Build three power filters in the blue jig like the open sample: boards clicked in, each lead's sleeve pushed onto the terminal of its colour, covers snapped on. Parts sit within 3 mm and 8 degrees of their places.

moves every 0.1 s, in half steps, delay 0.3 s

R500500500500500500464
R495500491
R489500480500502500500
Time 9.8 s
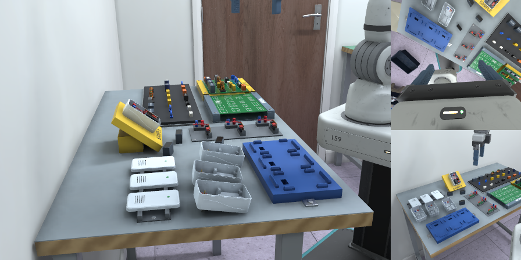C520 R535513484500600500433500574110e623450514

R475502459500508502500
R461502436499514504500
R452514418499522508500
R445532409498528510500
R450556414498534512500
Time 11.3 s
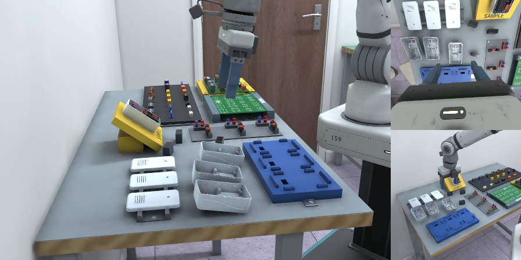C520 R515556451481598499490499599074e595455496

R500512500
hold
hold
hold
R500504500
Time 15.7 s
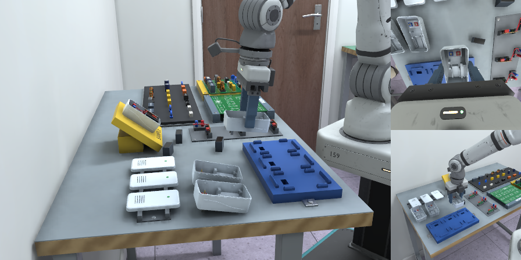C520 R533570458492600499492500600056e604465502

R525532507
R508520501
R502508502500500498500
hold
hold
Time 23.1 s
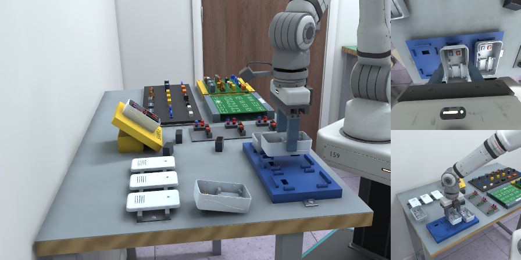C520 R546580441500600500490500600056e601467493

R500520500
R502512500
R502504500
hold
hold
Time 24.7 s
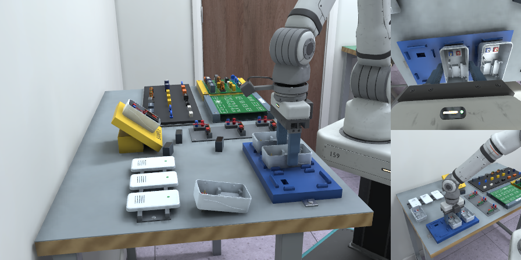C520 R547586441500600500490500600068e599468490

R500482500
R493466493
R474454473499500504500
R450454449499498508500
R424472424500498514500
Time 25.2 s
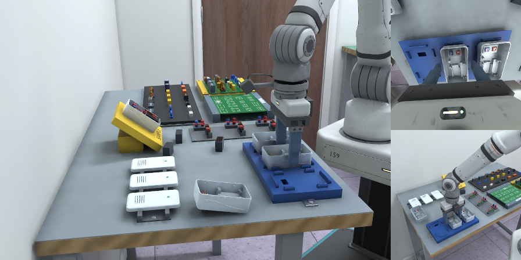C520 R546582441500600500490500600074e600468491

R409490407499498518500
R402500399498496520500
R406502402497496520500
R414500412497496518500
R427500428498498514500
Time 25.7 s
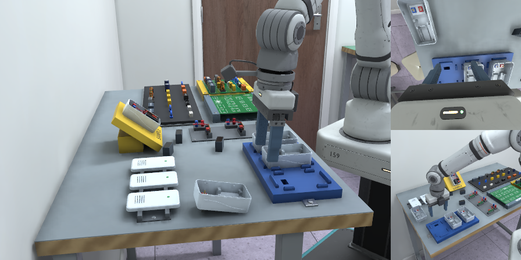C520 R528576422488599499488499599074e592474481

R448500448498498510500
R469500468
R486500485
hold
hold
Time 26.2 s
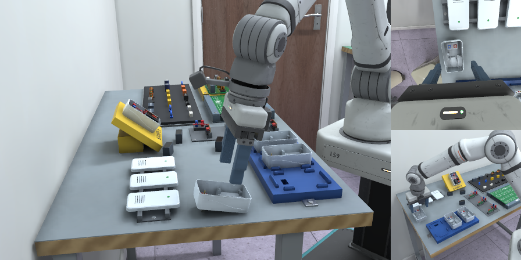C520 R513576406479598498486499599074e583482470

hold
R500510500
R496522501498500500500
R492542501
R490550500498500500500
R492548499
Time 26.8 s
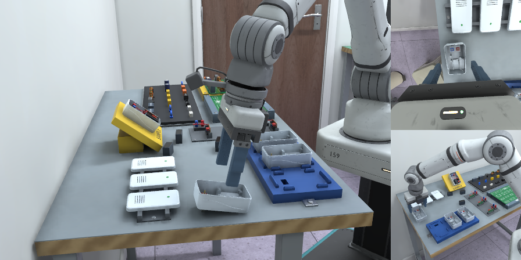C520 R512577405478598497486500599074e582483469

R494534499
R496516499
hold
hold
hold
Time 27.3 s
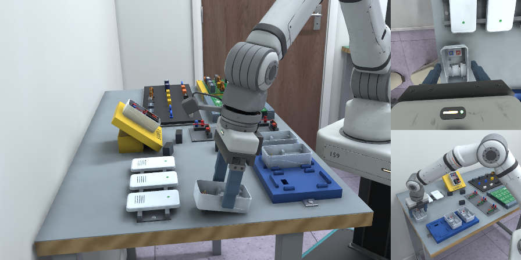C520 R510588404478598496486501599074e578487466

hold
R500500502500500500479
hold
hold
hold
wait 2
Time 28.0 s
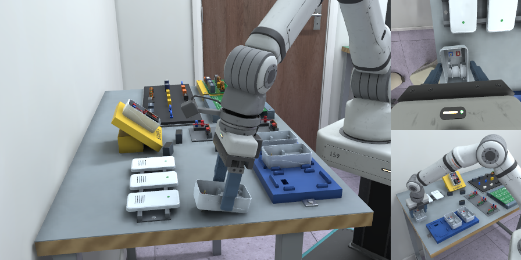C520 R509588405478598496486501599060e578487466

R500496500
R500484500
R502466500
R509438504501500496500
R525418508501500492500
R563424523502502488500
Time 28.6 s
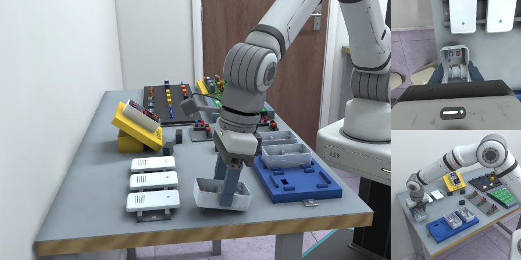C520 R509585404478598496486501599056e579486467

R601448538503504484500
R625474549503504480500
R631494552503504480500
R620516548503504482500
R601530540503502484500
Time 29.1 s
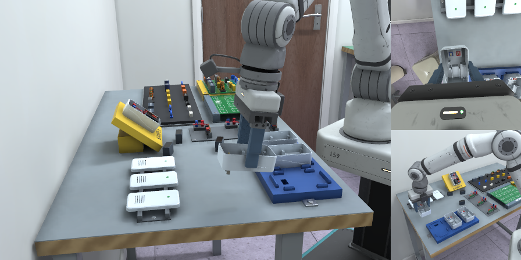C520 R527570411489599498488501599056e590476476

R563538525
R532536512501500494500
R511524504
hold
hold
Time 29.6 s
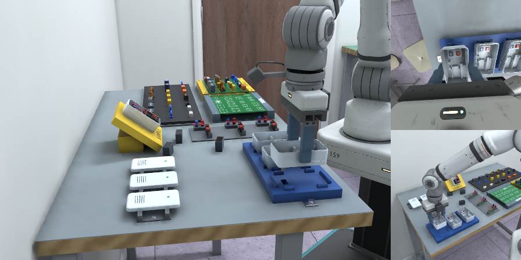C520 R548576420499600500490500599056e598471482

hold
R500510500502500500500
R500524498
R500534498502500500500
R500532500502500502500
R500526502
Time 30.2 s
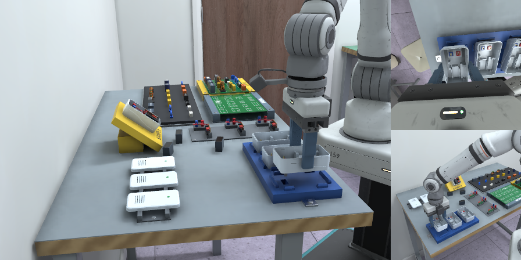C520 R549579420500600501490499599056e597472481

R502520500
R500512500
hold
hold
R500500500
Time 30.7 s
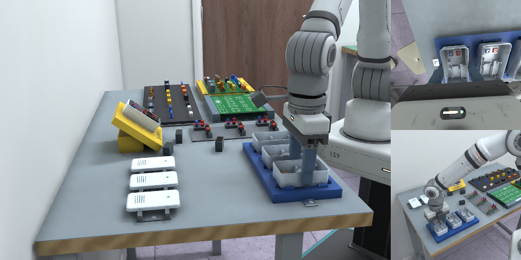C520 R549586420499600502490498599056e596473478

hold
hold
hold
R500500500500500500510
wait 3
R500494500
R500482500
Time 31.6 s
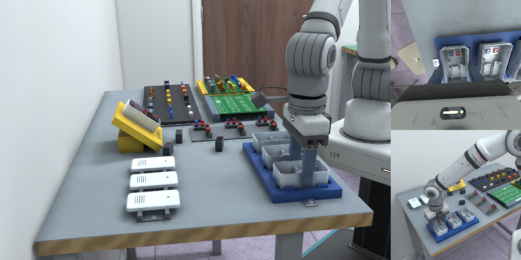C520 R549586420499600501490499599065e596473478

R494468509500496500500
R483458529500486500500
R467460551500474498500
R453476571500460498500
R444496588502450498500
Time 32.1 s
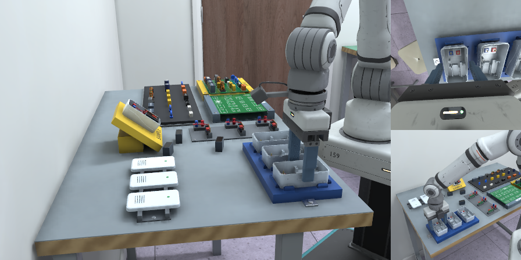C520 R548583420498600501489498599066e597472480

R442512595506444499500
R435528594509442504500
R437534578509442506500
R448532578509440504500
R448522578508440503500
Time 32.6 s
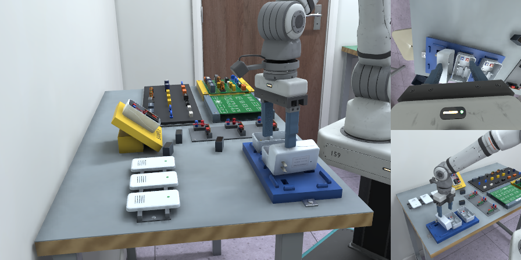C520 R537573438501600496450504587067e596468492

R448506576505440505500
R450496578504442503500
R450500576502446502500
R451506572500454500500
R458508564500464500500
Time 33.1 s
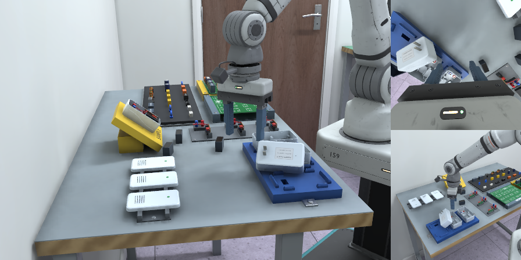C520 R523577457500600500413500550066e591469496

R470512545502476500500
R481514525502486500500
R492508511
R497502504500498502500
hold
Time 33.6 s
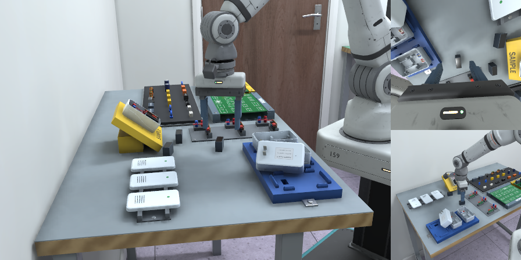C520 R513579472500600500402500520066e585471500

R502500500500500500500
R500504500500500500466
R502512500500502500500
R504522503
R504536503500502500500
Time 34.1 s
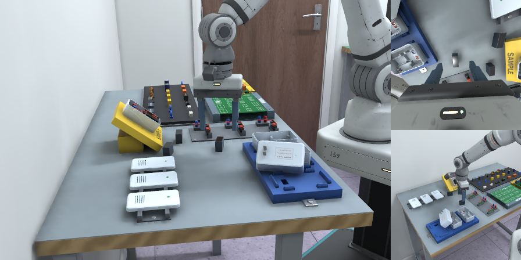C520 R512580473500600500402500518066e585471500

R504544503500502500500
R502538500
R500524500
R500510500
hold
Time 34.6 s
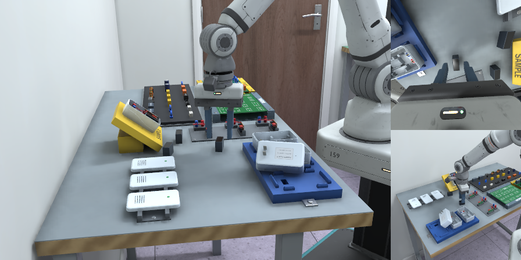C520 R513587474500600500402500519034e582472499

hold
hold
R500500500500500500478
hold
hold
hold
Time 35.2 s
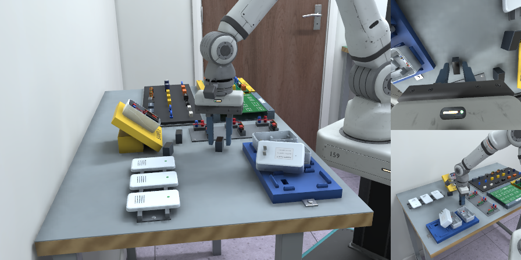C520 R513590474500600500402500520032e581473498

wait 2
R500498500500500500494
R500486500
R500470500500502500500
R504450499500514500500
R511436496500528500500
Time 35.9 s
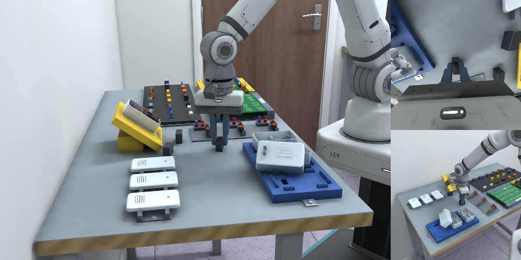C520 R513590474500600500402500520016e581473499

R526432490500544500500
R543442487500556500500
R556462482500564500500
R562480481500566500500
R565494479500566498500
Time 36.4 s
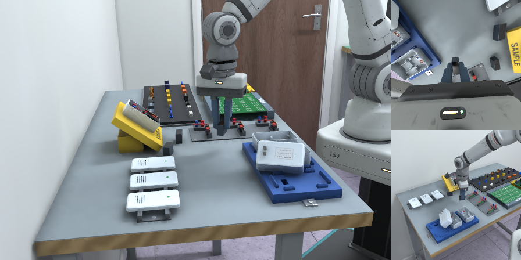C520 R516576472500600500409500541016e592468501

R567498479500566500500
R567500477500566500500
R569500478500564500500
R569504478498558500500
R567508479498550500500
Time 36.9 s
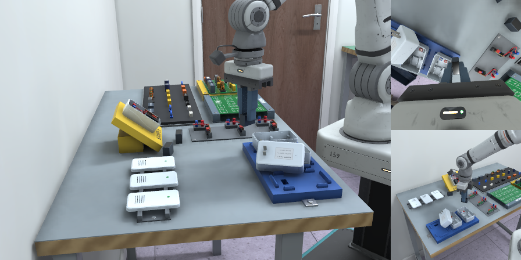C520 R532572467499600500446499584016e604465504

R552512483500538500500
R532516489500524498500
R513512494500512498500
hold
R502500500
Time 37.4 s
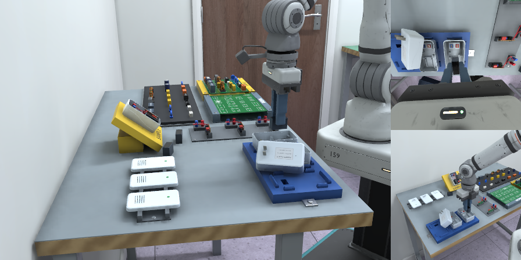C520 R547574463499600500485500599016e611463506

hold
hold
R502510500
R506524499
R506532499
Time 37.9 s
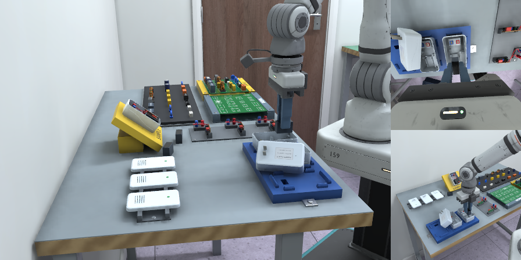C520 R549575462500600500490500600016e611463505

R504532499
R502530500
R502524500
R500514500
hold
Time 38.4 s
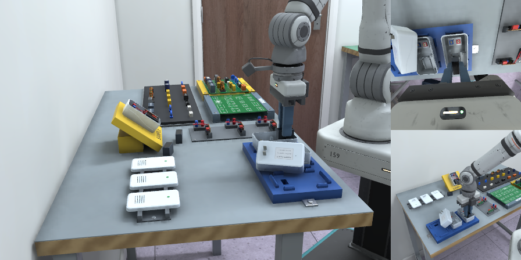C520 R550582462500600501490499599016e608464503

hold
R500500502500500500510
hold
hold
hold
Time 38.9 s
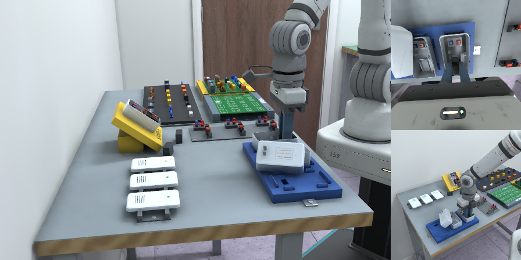C520 R550584462500600500490500599016e607464502

hold
hold
R500494500
R500482500
R491468503500496500500
R469464513500488500500
